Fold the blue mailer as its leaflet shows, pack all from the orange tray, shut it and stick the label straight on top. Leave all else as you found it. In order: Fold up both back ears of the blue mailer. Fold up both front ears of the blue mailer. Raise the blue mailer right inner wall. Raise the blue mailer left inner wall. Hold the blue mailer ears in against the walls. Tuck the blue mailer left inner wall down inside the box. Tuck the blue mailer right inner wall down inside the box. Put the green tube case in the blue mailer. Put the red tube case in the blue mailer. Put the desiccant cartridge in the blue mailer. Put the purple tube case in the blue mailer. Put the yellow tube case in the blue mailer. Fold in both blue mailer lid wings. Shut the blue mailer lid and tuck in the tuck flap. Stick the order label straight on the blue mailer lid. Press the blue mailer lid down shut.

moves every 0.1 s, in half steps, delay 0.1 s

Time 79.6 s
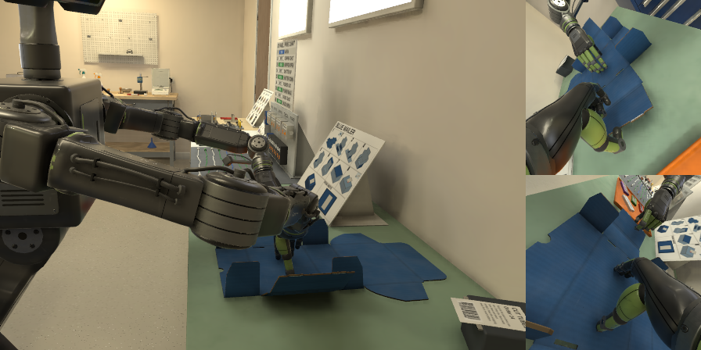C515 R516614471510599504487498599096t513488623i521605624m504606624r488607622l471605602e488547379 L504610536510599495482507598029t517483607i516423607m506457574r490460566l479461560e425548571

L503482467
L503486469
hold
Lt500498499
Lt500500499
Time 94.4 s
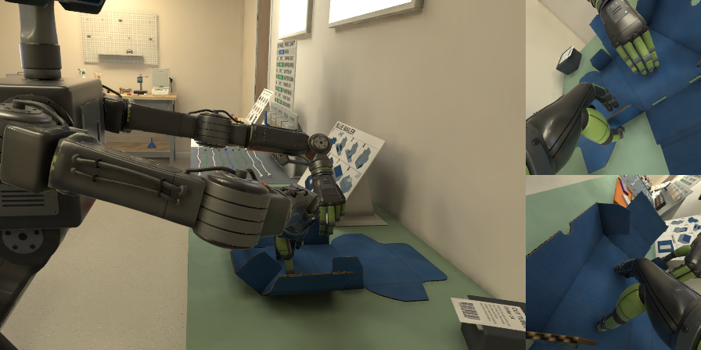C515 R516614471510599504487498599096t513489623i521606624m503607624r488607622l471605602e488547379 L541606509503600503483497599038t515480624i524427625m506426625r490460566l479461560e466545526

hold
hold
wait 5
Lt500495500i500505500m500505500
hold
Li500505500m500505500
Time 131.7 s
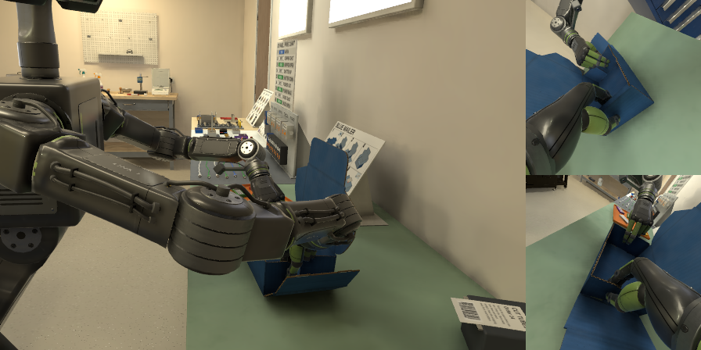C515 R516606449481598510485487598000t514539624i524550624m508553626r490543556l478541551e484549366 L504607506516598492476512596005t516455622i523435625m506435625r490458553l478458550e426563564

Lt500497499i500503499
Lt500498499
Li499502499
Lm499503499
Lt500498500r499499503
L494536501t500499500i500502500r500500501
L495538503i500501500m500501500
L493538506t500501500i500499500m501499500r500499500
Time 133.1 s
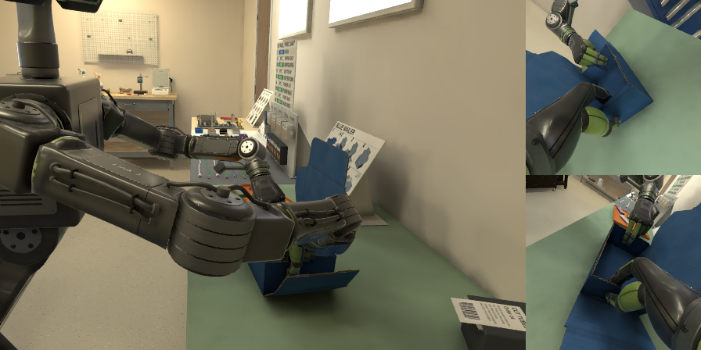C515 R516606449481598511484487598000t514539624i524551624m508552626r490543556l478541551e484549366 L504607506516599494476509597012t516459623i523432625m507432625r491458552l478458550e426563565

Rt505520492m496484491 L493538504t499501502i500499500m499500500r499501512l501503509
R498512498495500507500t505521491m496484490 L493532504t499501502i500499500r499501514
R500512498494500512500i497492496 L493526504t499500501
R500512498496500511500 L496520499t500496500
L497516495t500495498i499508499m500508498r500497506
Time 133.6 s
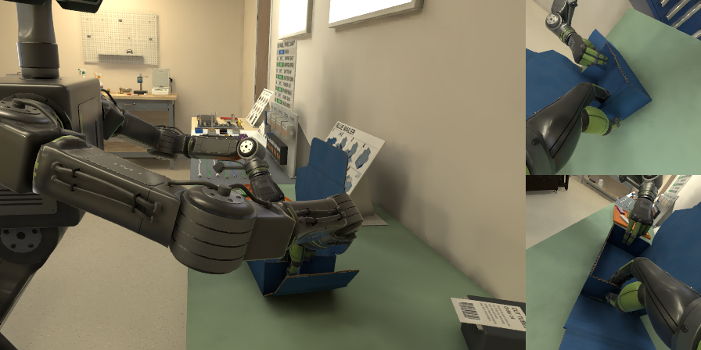C515 R515606449478597509484487598000t514539624i523550624m508552626r490543556l478541551e484549368 L503607507516599494475510596017t515460625i524428627m506427627r490462561l478461559e425563565

Lt501487495i499513497m500512496r500497502l501499498
L497516495t502481490i498517495m499516494r500498500
Lt502482491i498516495m499516494r499499499l501500497
Lt502486493r499499499l500500498
Lr499499499l500500498
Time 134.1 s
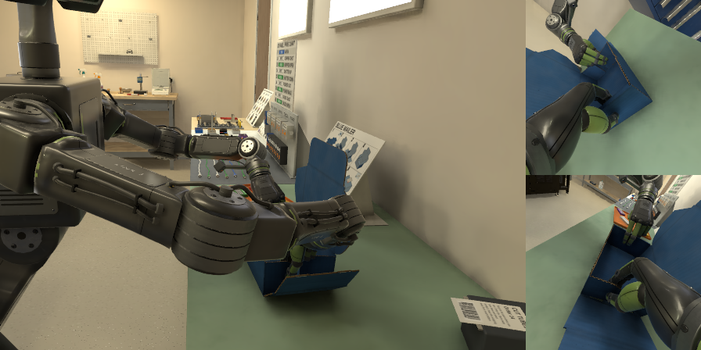C515 R516606449478597510484486598000t514539624i523551624m508552626r490543556l478541551e484549368 L504607506514599495475509596004t516451621i524432626m506432626r491461559l479460556e426563565

Lm500513495r499499499l500500498
Lr499499499l501499498
Li499513496l501499498
R499512496t504516494i499493498m497488494
R499504496t501506498i500498499m499496498 Lt501485492r500498499l500500498
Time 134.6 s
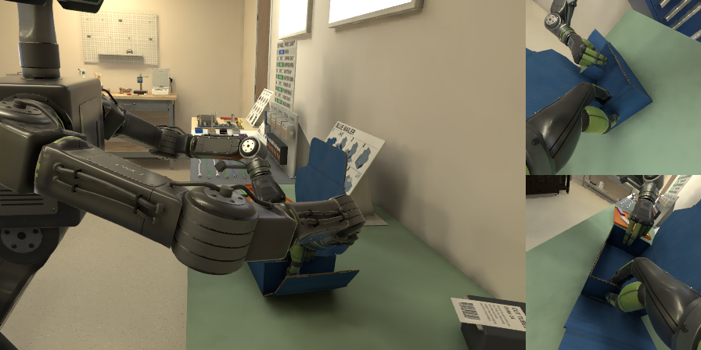C515 R515606449477597510484486598000t514539624i523551624m507552626r490543556l478541551e484549368 L504607506514599495475508597004t516452621i524433625m507432626r490460557l479459554e426563564

R499492496497502503500t500499500i500501500m501501500e502490498
R499478494497504497500t500497500i500503500m502503500e501476485
R496464493500508490500t500495500i500505500m501505499 Li498512497m499511495r499498499l500499499
R495442487504510481500t501483500i500516501m500520499r500498504l500499501
R497426478511508475500t501487501i500516501m500516499r500499504l501498505
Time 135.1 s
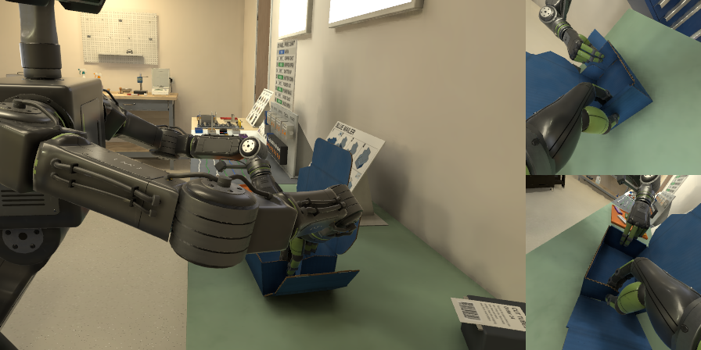C515 R516599447485598511488488599014t514531624i524558625m508561626r490542557l478541551e483543361 L504607506514599495476508597004t516452621i524433626m506433626r490457556l478459552e426563565

R508418453518496473500m499510499r500498507l500499504
R520426428525484474500i500505500l500499503
R532450407531482485500m499500500r500500503l500500502e460508443
R535476392534486496500r500500502e463522455
R537492385535490502500r500500502l501500502e468530468
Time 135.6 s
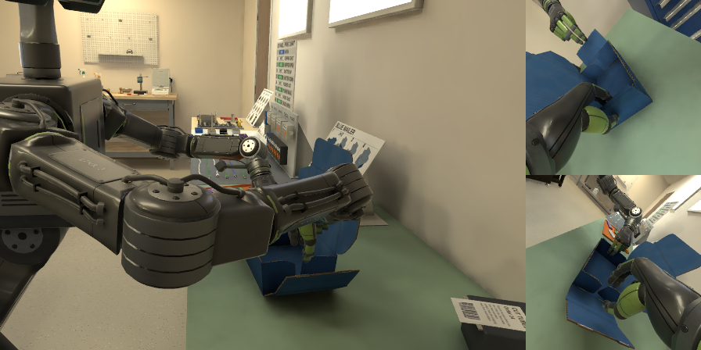C515 R523583425500593537475464590033t515522625i524571625m506571625r490541564l478540557e473542344 L504607506514599495476508597004t516452621i524433626m506433626r490457556l478458552e426563565

R536498387534492505500r500500502e480526484
R529500409530494504500l500500502e494524499
R520500434521496503500r500500501l500500502e500528508
R509502467 Le504498499
R502500491502498502500
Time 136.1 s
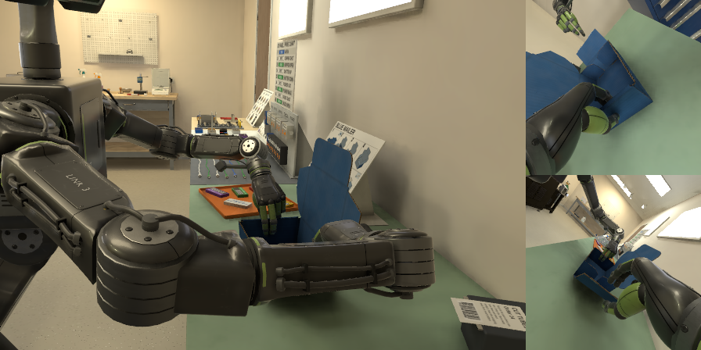C515 R529583407496584554473447581033t515522625i524571625m506571625r490541566l478539559e470549343 L504607506514599495476508597004t516452621i524434626m506433626r490457555l478458552e426562565

hold
hold
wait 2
R497498503
hold
hold
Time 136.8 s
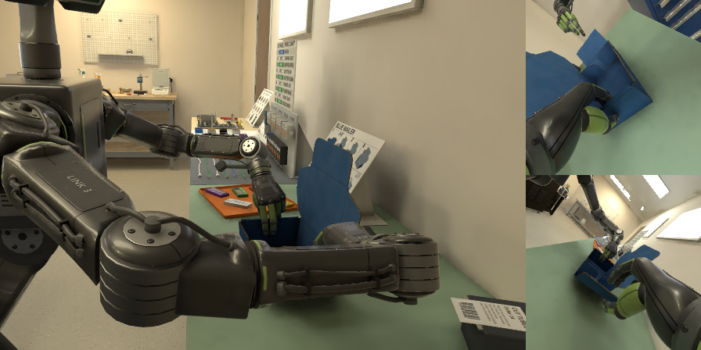C515 R529582407496584554473447580033t515522625i524571625m506571625r490541566l478539560e471549343 L504607506514599495476508597004t516452621i524434626m506433626r490457555l478458552e426562565

hold
R498522500504500501500
R498548498511500504500e500544518
R496576501517500504500e502570534
R494586510522498505500e505572548 Lt501483491l500500499
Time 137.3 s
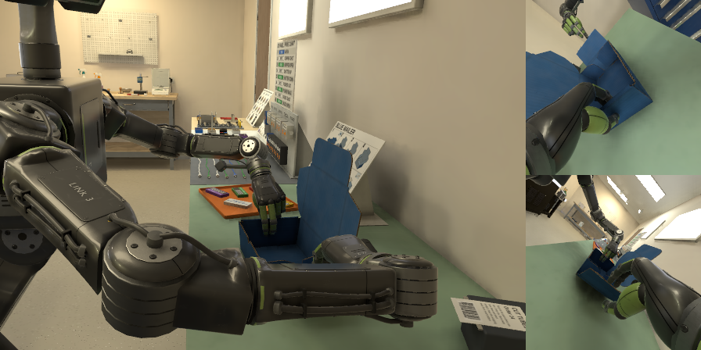C515 R529592407494580560474441576033t515522625i524571625m506571625r490541566l478539560e470557347 L504607506514599495476508597004t516452621i524434626m506433626r490457555l478458552e426562565

R488564538522498507500e503564549
R484526565522498505500e497556542
R481498576519498504500e493546532
R480484572517498504500
R482474566517498504500e493530522
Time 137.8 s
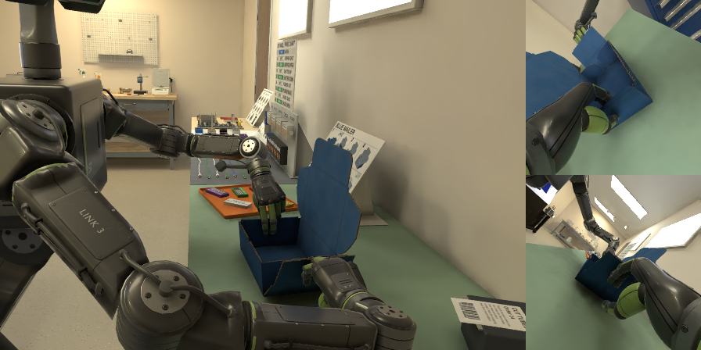C515 R524598424488565575476425561033t515522625i524571625m506571625r490541566l478539560e469571356 L504607506514599495476508597004t516452621i524434626m506433626r490457555l478458551e426562565

R485470559515498503500e495526522
R484470557513498503500
R486472556511500502500
R486480555
R487488550
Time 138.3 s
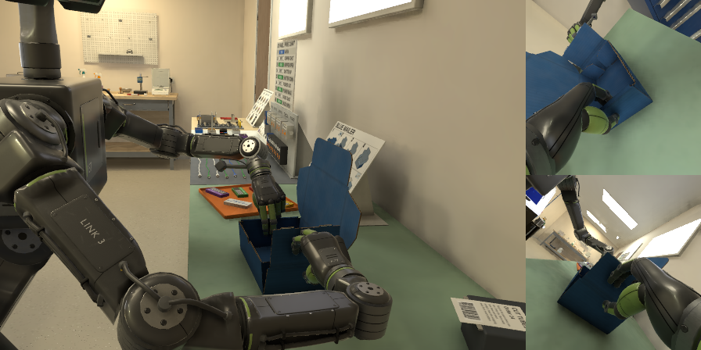C515 R520591439486558580477419554033t515522625i524570625m506571625r490541566l478539560e468576361 L504607506514599495476508597004t516452621i524433626m506433626r490457555l478458551e426562565

R486496548498500498500
R487504544489502498500
R490510535478504495500i500502501
R493514524467504491500e511474483
R495512515461504490500
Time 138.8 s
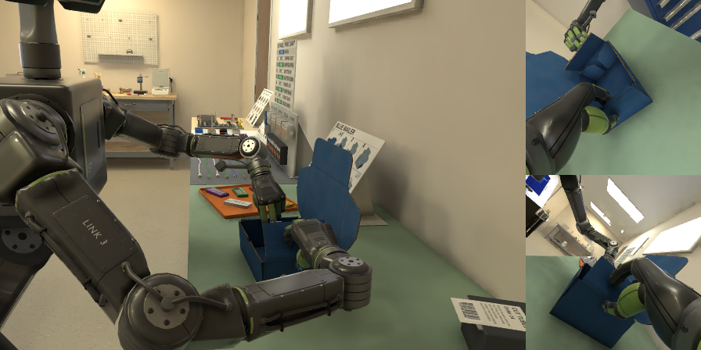C515 R518593447490569571475429566034t515522625i524571626m506571625r490541566l478539560e469575361 L504607506514599495476508597004t516452621i524434626m506433626r490457555l478458551e426562565

R497512513459504491500
R497516513461504490500
R496522511467504491500i499498499
R498532509478504493500i499497499
R499540504487502497500
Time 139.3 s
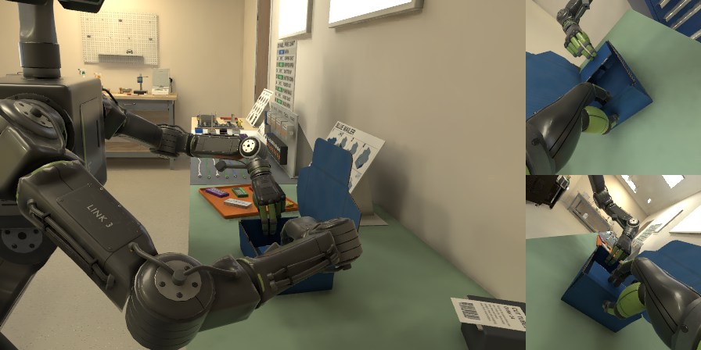C515 R518598449499588547473454585035t515522625i523573625m506572625r490541566l478539560e472568359 L504607506514599495476508597004t516452621i524433626m506433626r490457555l478458551e426562565

R500538498489502498500i500497500
R499534494487502499500i500496500
R500524492487500499500i500494500m500496501
R503506493491500498500m500497500
R501502494493500497500i500495499
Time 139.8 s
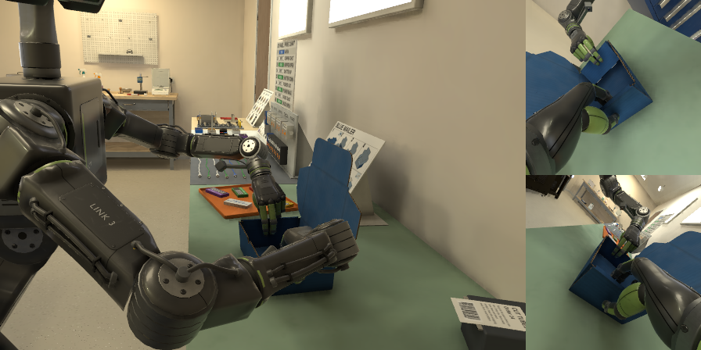C515 R518604448500591540473461588034t515522625i524572626m506572626r490541566l478539560e473568359 L504607506514599495476508597004t516452621i524433626m506433626r490457555l478458551e426562565

R501500496
hold
Lt500483491m500510496
Rt500506500i499498500
Ri500499500
Rt500506500i500499500m500499500
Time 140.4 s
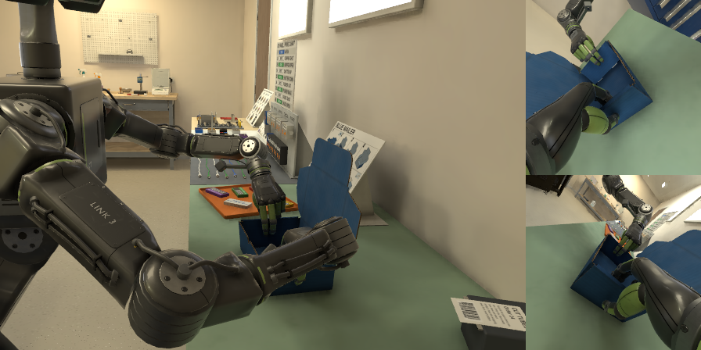C515 R519604448500592539473463589030t515527625i524572626m506571626r490541566l478539560e473567359 L504607506514599495476508597004t516452621i524433626m507433626r490457555l478458551e426562565

Rt500505500
Rt500505500
Rt500505500
Rt500505500
Rt500505498i499496499m500496498
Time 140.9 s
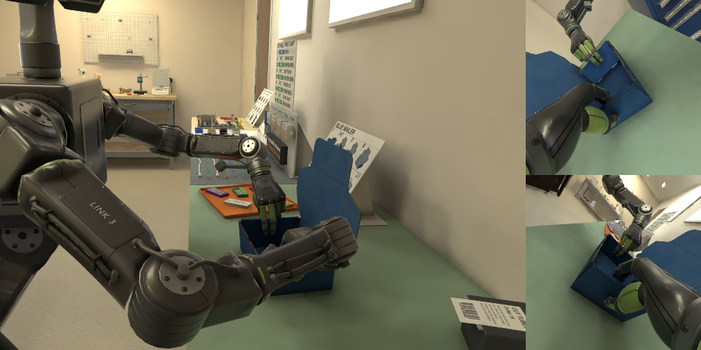C515 R519604447500592539473463589025t515532625i524573626m506572626r490541566l478539560e473567359 L504607506514599495476508597004t516452621i524433626m507433626r490457555l478458551e426562565

Rt502516494i499490497m500490496r500500498l501500498
Rt503526489i498484496m499484494r500500497
Rt503527488i498484496m499484495l501500497
Rr500500497
Rt503521490i499492498r500500497l500500498
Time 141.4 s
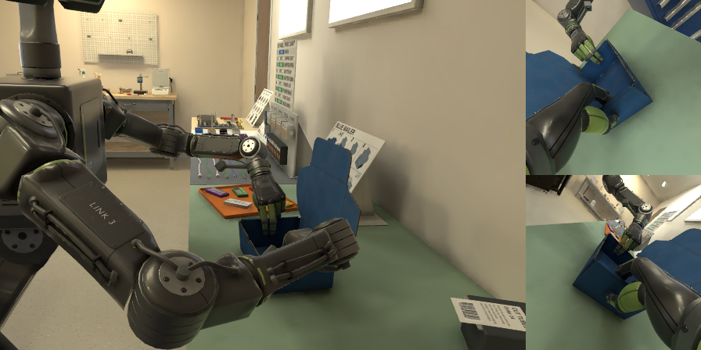C515 R519604446500592539473463589005t515542622i523562623m506562623r490541563l479539557e473567359 L504607506514599495475508597004t516452621i524433626m507433626r490457555l478458551e426562565

Rm500491497l500500498
Ri499491497m500490496r500500497l500500498
Rt503522490i499490497m499489496l501501498
Rr500501497l500501498
hold
Rt503523489r500501498l500501498
R497496505500500500500t503522490m500490496r500501498
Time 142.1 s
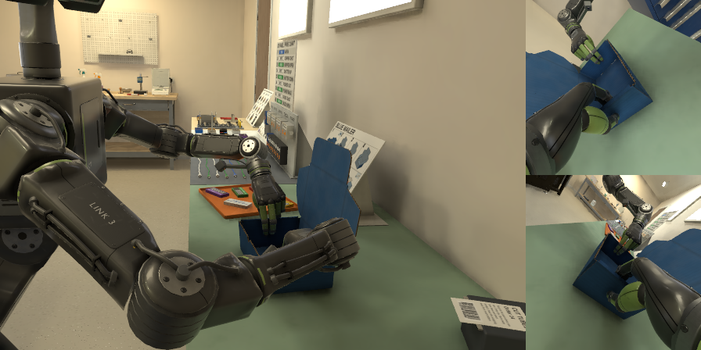C515 R519604447500592539473463589005t515542622i523562624m506562624r490541558l479541552e473567359 L504607506514599495475508597004t516452621i524433626m507433626r490457555l478458551e426562565

R499500504493502497500t503520491i499492497m500491496
R499502504485502495500t503518492i499492498r499501499l500501499
R498504502480502494500i499493498m500492497r499501499e515476501
R498506500480502494500t502517493
R500508498480502494500i499492498
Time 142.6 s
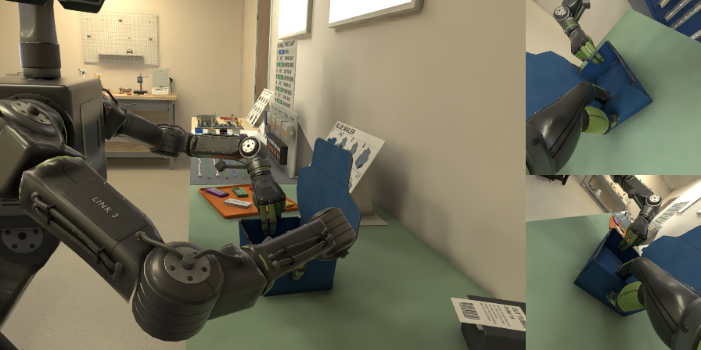C515 R519605446505597525474477594005t515543622i523563624m506563624r490542555l478542551e475563358 L504607506514599495476508597004t516452621i524433626m507433626r490457555l478458551e426562565

R500512498479502497500
R499516496477502497500t501515494m499491497
R499520496479502497500
R501520494483502498500
Rt502515493i499491497
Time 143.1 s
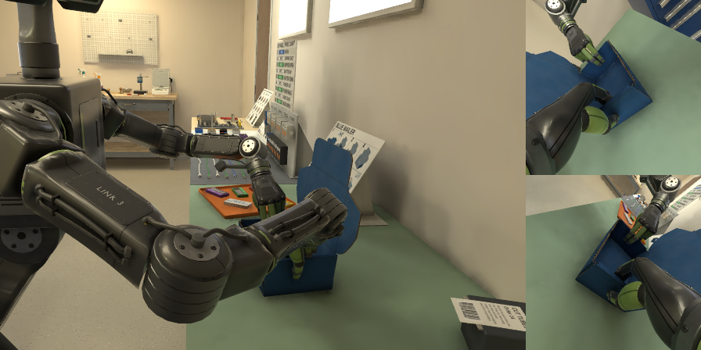C515 R519605446510599512475491596004t515545622i523564625m506564625r490542554l478542550e478559360 L504607506514599495475508597004t516452621i524433626m507433626r490457556l478458551e426562565

hold
hold
R504520499505498505500t501507497i499495499m500495498r500501501 L499520494490502502500t500491496i499506498m499505498
R505518505516496509500t499500500i500500501m500499500r500500499 L506522488482504500500t500499500i500500501m500501500
R505518505512496508500t500498500i500503500m500502500r500500499 L506522488486502501500t500501500i500497500m500497500
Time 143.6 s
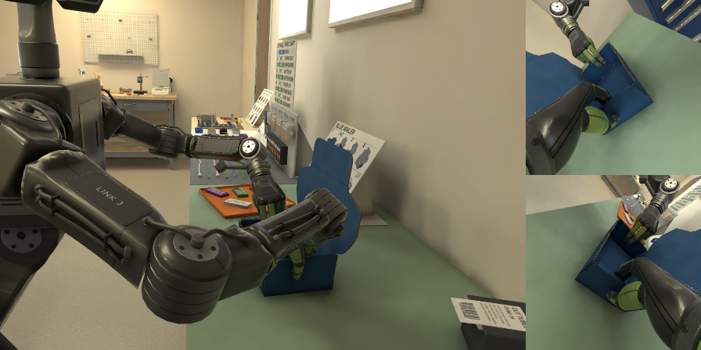C515 R520605447508598518474484595006t515542623i523563625m506563624r490542554l478542550e477561360 L504607505515598488477515596006t516455622i524434626m507434625r490457555l478458551e426564564

R503514505t500498499i500505500m500505500r500499500 L504518491t500502499i500495500m500494500
R501498504497500503500t500488500i500508500m500509500r500500503l500499501 L502502491501502506500t500512500i500492499m500492500r500501502l500501501
R500478502492502502500t500485500i500504500m500504500r500501507l501498505 L501480494505502505500t500517501i500498500m500498500r500502505l501502505
R500444502492502500500t500485501i501500500m500501501r500499507l500498504 L500448492509500504500t499518501i500501500m500502500r500502510l501501504
R493416495491502498500t500493501r500498507l501498505e517452494 L491416496509496504500t499509501i500503500r500501507l501502504
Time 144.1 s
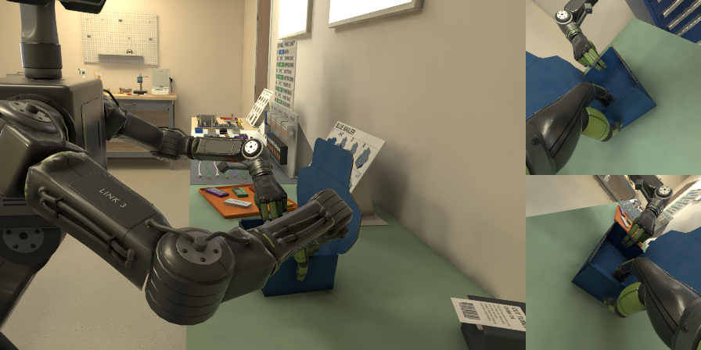C515 R521600447507598516474486596029t515526623i523570625m506570625r490542560l478540554e478559360 L505603504514598489477514596029t515473623i524429626m507428625r490459560l478460554e427562564

R474410475492508500500i500499500r500500504l501499504e503450469 L467406499507488505500t500503501m500502500l501501504
R456420451492514502500r500501503l501500504e483456442 L443406503505478505500i500501500r500500502l501500504
R444438427497520503500t500501500r500500502l500500502 L421416506501468506500
R437450412500526502500l500500501 L410428508497462507500
R432458407503528503500r500499501l500500501 L419446506495466505500r500500501l500500501
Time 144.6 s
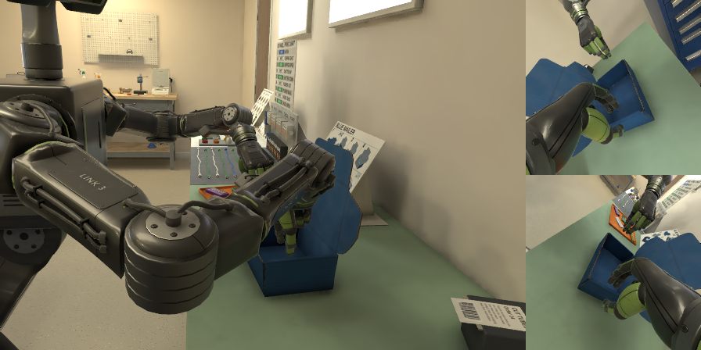C515 R510581433509599511489490599030t515524624i523569625m506570626r490541565l479539559e470547342 L490580506511599495455509589030t515476624i524431626m507430625r490459565l479461559e416550574

R431460405501526506500 L440462506495474505500
R433460406501526506500r500500501 L470480503
R434460408501526504500 L492494500498496502500
R432458407501528504500
R432460411501526506500
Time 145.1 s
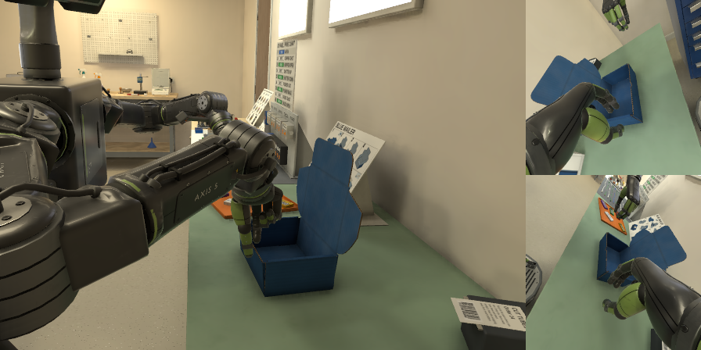C515 R492570408509599510514489598030t515524624i523569625m506570626r490540566l479539560e442535320 L482575507509599494444510582030t515476624i524431626m507430625r490459566l479461560e408546577

R444466427501520504500
R459474448500514502500
R480486474500508502500 L498498502
hold
hold
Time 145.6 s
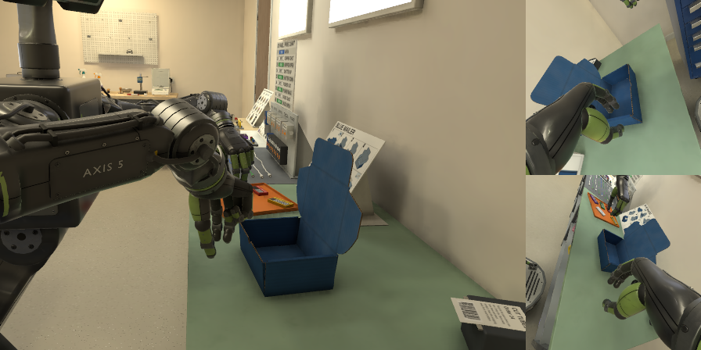C515 R483565396508599510526488596030t515524624i523569625m506570626r490540566l479539560e423526314 L482575507509599494444510582030t515476624i524431626m507430625r490459566l479461560e408546577

hold
hold
hold
R498498498
R497498497 L497496503
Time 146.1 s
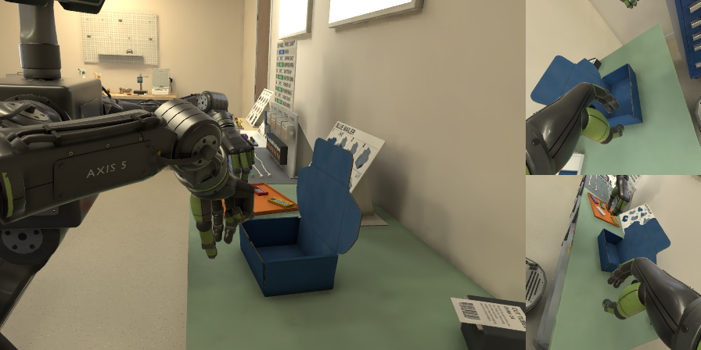C515 R483565396508599510526488596030t515524624i523569625m506570626r490540566l479539560e423526314 L482575507509599494444510582030t515476624i524431626m507430625r490459566l479461560e408546577

hold
hold
hold
L498504525500492500500t500511500i500489500m500489500
L497508552500482500500
L499514584500470502500
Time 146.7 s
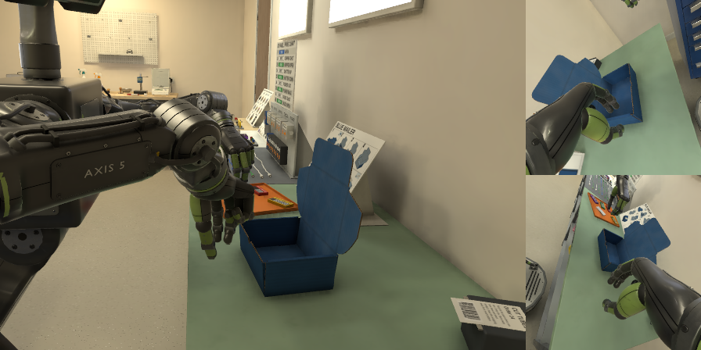C515 R483565395508599510526488596030t515524624i523569625m506570626r490540566l479539560e423526314 L482576512510599495439510579046t515483625i524422626m507422626r490459566l479461560e403544578

L499518605501464504500
L500520617503460503500
L500518617502458502500
L500518617502458502500
L500518617500460502500
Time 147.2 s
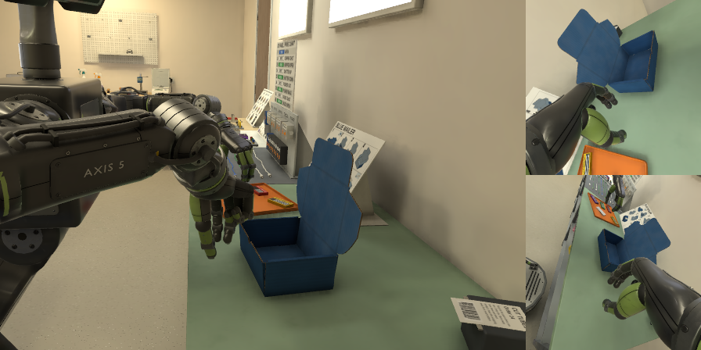C515 R483565395508599510526489596030t515524624i523569625m506570626r490540566l479539560e423526314 L482581543508600499414507551052t515487624i524420626m507419625r490459566l479461560e386533580

L500520617500460502500
L500520617503458503500
L502518616503458503500
L502518616502460502500
L500520617502460502500
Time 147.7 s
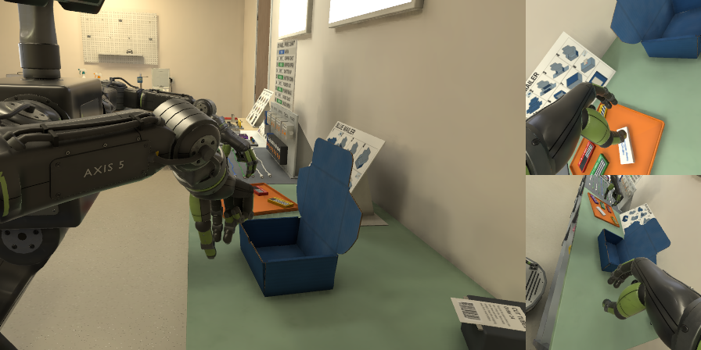C515 R483565395508599510526489596030t515524624i523569625m506570626r490540566l479539560e423526314 L482586571505600502402505519052t515487624i524420626m507419625r490459566l479461560e381529579

L500520617500458502500
L502518616500458502500
L502520616503460503500
L501532611503462503500
L501546596502466502500
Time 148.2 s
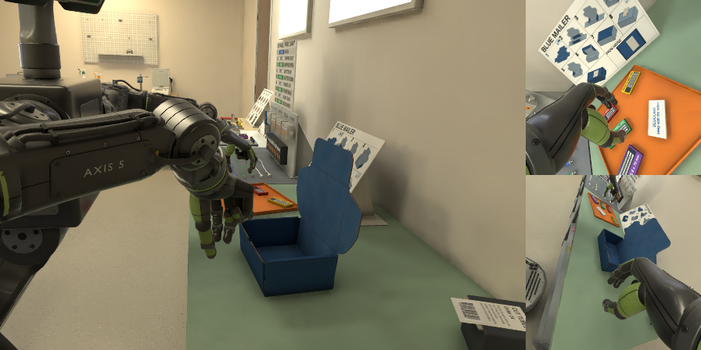C515 R483565395508599510526489596030t515524624i523569625m506570626r490540566l479539560e423526314 L481593603501600504402502482052t515487624i524420626m507419625r490459566l479461560e385533580

L501554559502478502500
L501552522
L500532502502498500500
hold
L499498496
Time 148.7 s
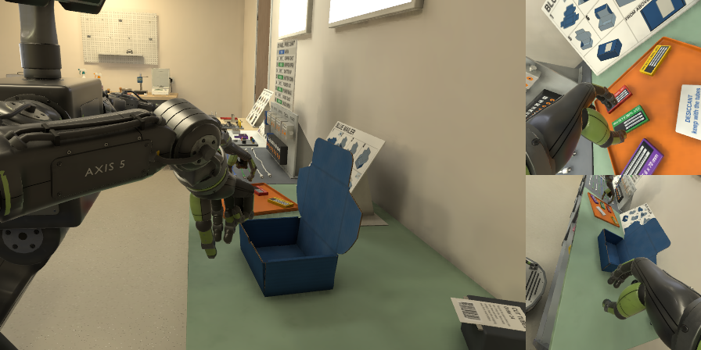C515 R483565396508599510526489596030t515524624i523569625m506570626r490540566l479539560e423526314 L481605614499600505405501469052t515487624i524420626m507419625r490459566l479461560e389538580

hold
hold
hold
L502496498
Le500494500
hold
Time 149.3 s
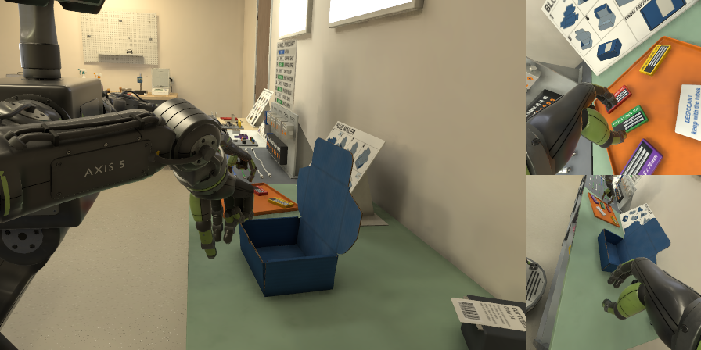C515 R483565396508599510526489596030t515524624i523569625m506570626r490540566l479539560e423526314 L481604614499600506405501469052t515487624i524420626m507419625r490459566l479461560e389538580

L500498498
hold
L500498498
L498508498i500501500m500501500
L495528497
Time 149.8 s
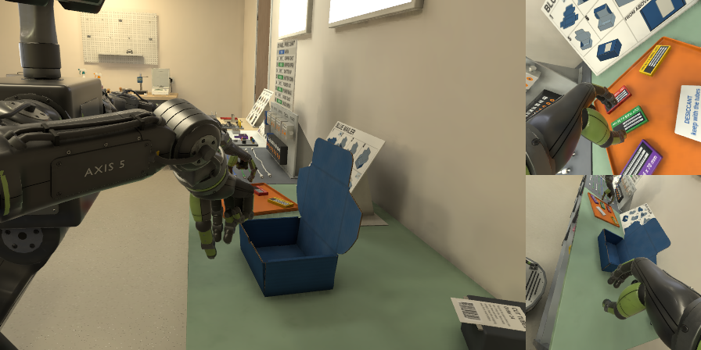C515 R483565395508599510526489596030t515524624i523569625m506570626r490540566l479539560e423526314 L481606613499600506405501469052t515487624i524420626m507420625r490459566l479461560e389538580

L493540497
L493542497
L495536497
L497526497
L500514498
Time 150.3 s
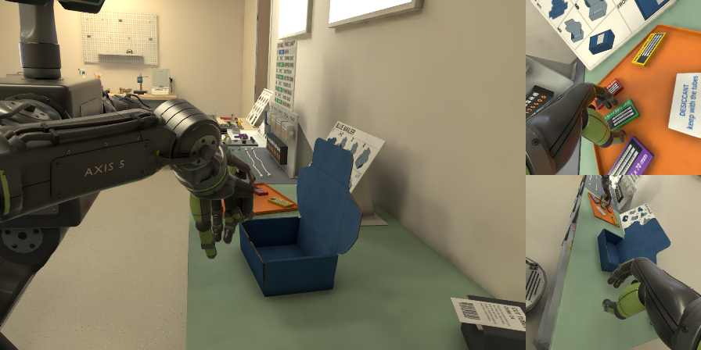C515 R483565396508599510526489596030t515524624i523569625m506570626r490540566l479539560e423526314 L480615613499600506405501469052t515487624i524420626m507420625r490459566l479461560e390541579

L500508498t500499500
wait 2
Lt501499500
hold
Lt501498500
L500504500t500494500i500505500m500505500
L500498500t500495500
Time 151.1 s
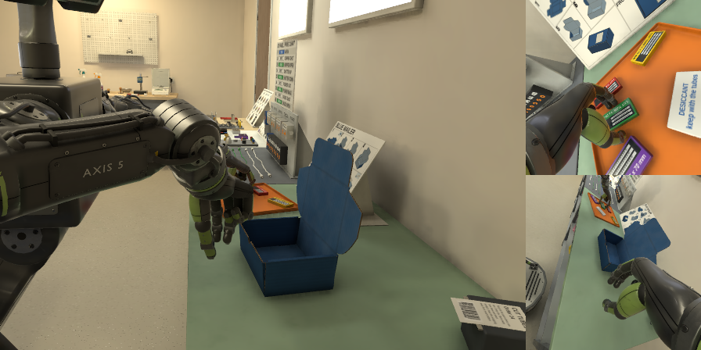C515 R483565395508599510526488596030t515524624i523569625m506570626r490540566l479539560e423526314 L480615613499600505405501469050t515487624i524422626m507421625r490459566l479461560e391541579

L500496500t500495500i500506500m500505500
Lt500495500i500506500m500505500
Lt500496500i500506500m500505500
Lt500496500i500506500m500505500
Lt500501500i500501500m500503500
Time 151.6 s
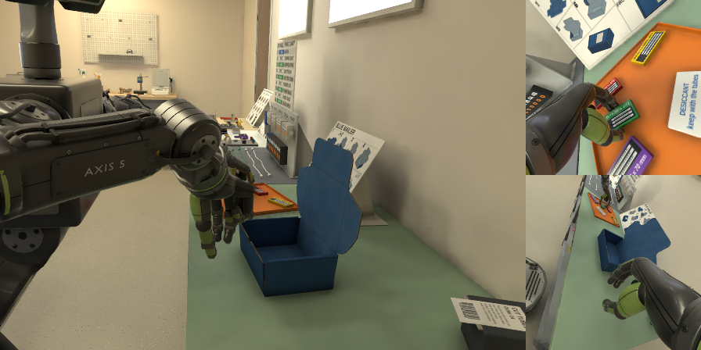C515 R483565395508599510526489596030t515524624i523569625m506570626r490540566l479539560e423526314 L480615613499600506405501469038t515482624i524429626m507429626r490459566l479461560e390541579

Lt501494499i500504499m500503499r500500499l500500499
Lt501486498i499506498m499505498r500500497l500500497
Lt502480496i499509498m499507497l501500497
Li499508498r500500497
Li499510498m500508497r500500497l501499498
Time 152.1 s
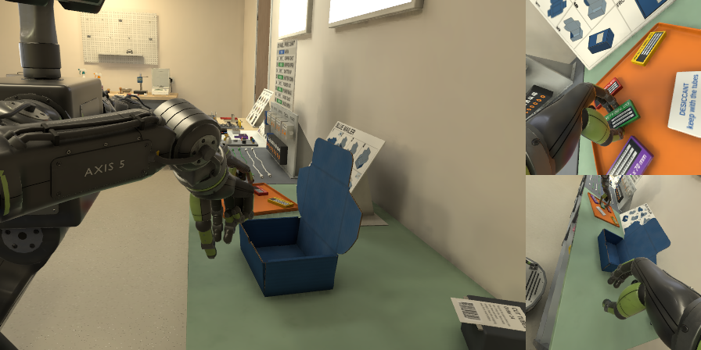C515 R483565395508599510526489596030t515524624i523569625m506570626r490540566l479539560e423526314 L480615613499600506405501469035t515480624i524430626m506430625r490460563l479461556e390541579

Ll501499498
L500486498r500500497l500500498
L500464498l500500498
L500436490500502500500r500499497l500500498
L500410475500510500500
L506412443500526500500r500499498l500499498
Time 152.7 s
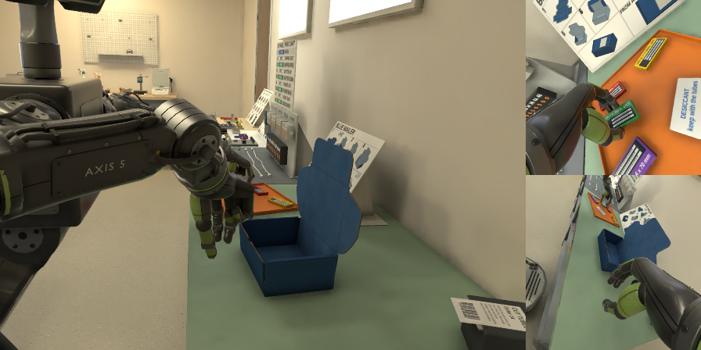C515 R483565396508599510526489596030t515524624i523569625m506570626r490540566l479539560e423526314 L481603611500600505404501472035t515480624i524431626m506430625r490459558l479460553e387536580

L515436402500546500500
L520462370500558500500t501482496r500499498
L523476359500564500500
L523482357500566500500
L523484357500568500500
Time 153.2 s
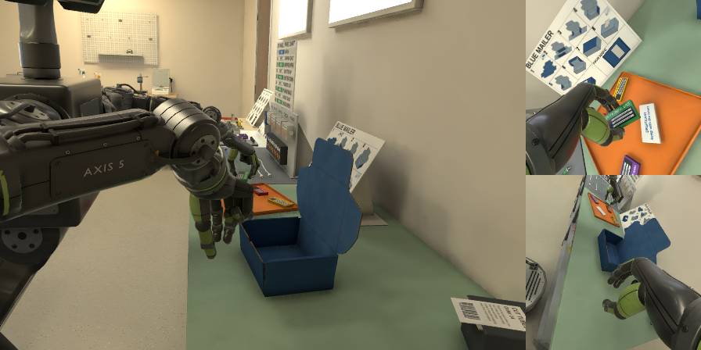C515 R483565395508599510526489596030t515524624i523569625m506570626r490540566l479539560e423526314 L486593583502600505401501516035t515480624i524431626m506430625r490458556l478459551e387535580

L523484357500566500500e545532498
L523482359498566500500e558536495
L524484361498562502500e572540490
L527486358500558500500e586542482
L530488360500550500500e593540475
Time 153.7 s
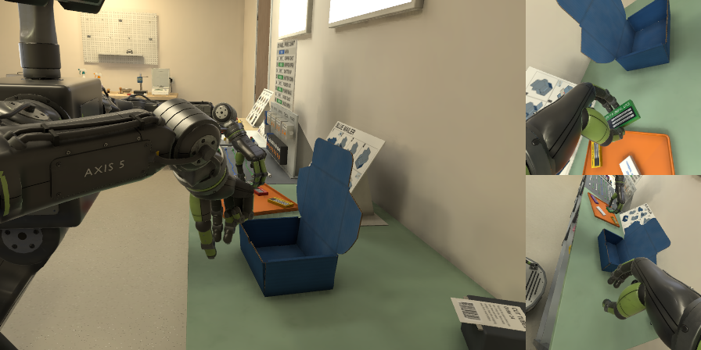C515 R483565395508599510526489596030t515524624i523569625m506570626r490540566l479539560e423526314 L493589546504600503428501569035t515480624i524431626m506430625r490458556l478459551e404545578

L532492361498540500500e597536468
L534494363498532500500e599532459
L538496362500526500500e599528451
L539496364500522498500
L539498364498522498500
